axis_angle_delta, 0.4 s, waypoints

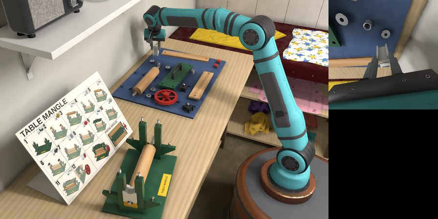R 878 -343 97, 8 -33 -94, 97 25 0, 29. Base. Camera 299 1205 934, 25 -75 -61, -94 -33 1

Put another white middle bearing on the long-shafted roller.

position: -5.2 14.2 5.4; rotation: 0.15 0.11 0.98 14.8; gripper: 1.7
base: 0.0 0.0 0.0
